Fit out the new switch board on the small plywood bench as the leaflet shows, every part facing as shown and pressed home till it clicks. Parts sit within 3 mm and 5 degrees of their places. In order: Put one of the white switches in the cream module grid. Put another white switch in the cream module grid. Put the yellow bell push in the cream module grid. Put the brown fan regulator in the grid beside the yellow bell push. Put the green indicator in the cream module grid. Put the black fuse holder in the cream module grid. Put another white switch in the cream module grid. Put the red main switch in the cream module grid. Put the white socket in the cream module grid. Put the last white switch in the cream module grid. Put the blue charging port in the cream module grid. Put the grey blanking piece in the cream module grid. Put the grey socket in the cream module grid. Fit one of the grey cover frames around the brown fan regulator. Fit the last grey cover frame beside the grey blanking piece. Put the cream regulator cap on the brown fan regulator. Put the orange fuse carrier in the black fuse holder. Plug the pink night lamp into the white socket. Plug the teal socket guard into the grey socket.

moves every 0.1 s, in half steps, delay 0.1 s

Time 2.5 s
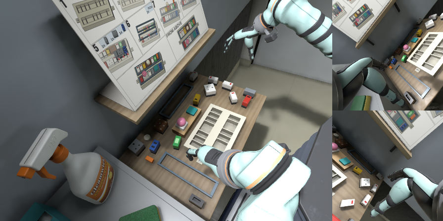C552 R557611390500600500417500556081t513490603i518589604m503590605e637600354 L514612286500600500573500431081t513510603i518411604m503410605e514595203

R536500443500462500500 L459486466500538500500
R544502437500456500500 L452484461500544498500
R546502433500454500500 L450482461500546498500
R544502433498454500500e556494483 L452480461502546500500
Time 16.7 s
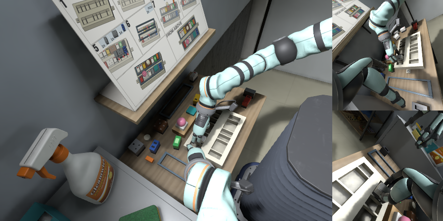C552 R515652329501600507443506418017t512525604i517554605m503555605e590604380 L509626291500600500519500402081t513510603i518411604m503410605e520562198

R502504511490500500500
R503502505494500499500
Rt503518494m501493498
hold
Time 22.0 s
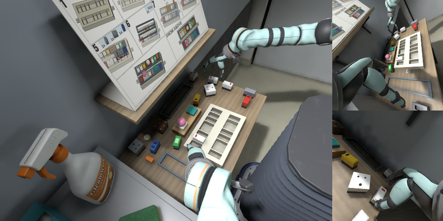C552 R540653413493598484410500544055t513506605i518573606m503573605e638608405 L509625291500600500519500402081t513510603i518411604m503410605e520562197

hold
R502498498
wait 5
R500496498
hold
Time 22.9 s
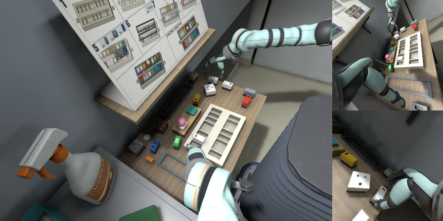C552 R540653413492598484411500545055t513506605i518573606m503573605e638608404 L509625291500600500519500402081t513510603i518411604m503410605e520562197

hold
hold
R502506500
R502516500
R502520500
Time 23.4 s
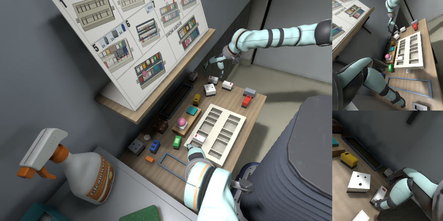C552 R539654413492598484411500545055t513506605i518573606m503573605e638609404 L509625291500600500519500402081t513510603i518411604m503410605e520562197

R500520500
R500516500
R502510500
R502504498
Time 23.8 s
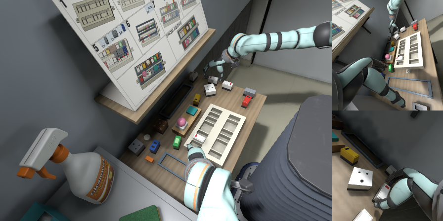C552 R539659413493598484411500545055t513506605i518573606m503573605e637610403 L509625291500600500519500402081t513510603i518411604m503410605e520562197

hold
hold
hold
Rt500505500i500496500m500495500
hold
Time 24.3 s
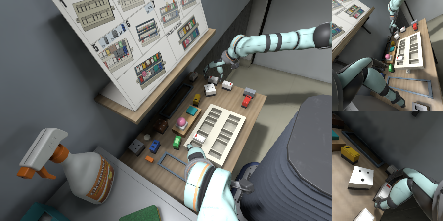C552 R539659413492598484411500545054t513506605i518572606m503573605e637610403 L509625291500600500519500402081t513510603i518411604m503410605e520562197

Ri500496500m500495500
Rt500504500i500496500m500495500
Rt500504500i500495500m500495500
Rt500504500i500495500m500498500
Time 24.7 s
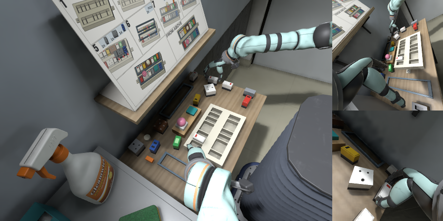C552 R539659413492598484411500545044t513511605i518567606m503566606e637610403 L509625291500600500519500402081t513510603i518411604m503410605e520562197

Rt500499500i500499500
Rt500508499i500496499m500497499
Rt501516497i500491498m500494498
Rt501522496i499487498m500493498
hold
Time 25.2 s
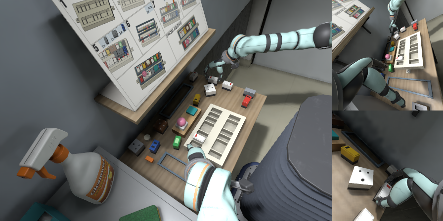C552 R539659413492598484411500545041t513512604i518565605m503565605e637610403 L509625291500600500519500402081t513510603i518411604m503410605e520562197

Rt501521495i499486497m501491498
Rt502521496i500486497
hold
hold
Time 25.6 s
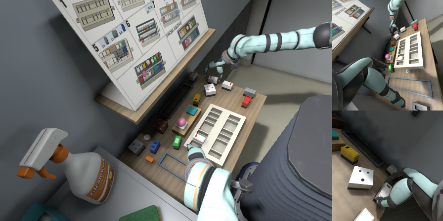C552 R539659413492598484411500545040t513512604i518564605m504564605e637610403 L509625291500600500519500402081t513510603i518411604m503410605e520562197

R502482500
R502464500
R500448498
R499438492
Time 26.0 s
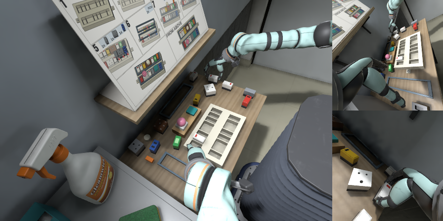C552 R539656413492598484411500545040t513512604i518564605m504564605e637609404 L509625291500600500519500402081t513510603i518411604m503410605e520562197

R490442466500500502500
R479454433498502502500
R472474414496504501500
R470490407496504501500
